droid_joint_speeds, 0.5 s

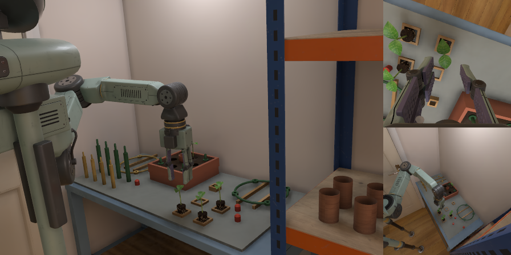R joints -40 109 79 128 69 87 -95, 545 -165 128, 1 1 -100, -10 100 1, 42. Torso joints 618. Base. Camera -314 -734 543, 83 50 -25, 50 -87 -7

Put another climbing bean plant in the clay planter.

[0.03, -0.04, -0.02, 0.08, 0.03, -0.01, -0.31, 0.65, 0.002, 0.000, 0.000, 0.000]
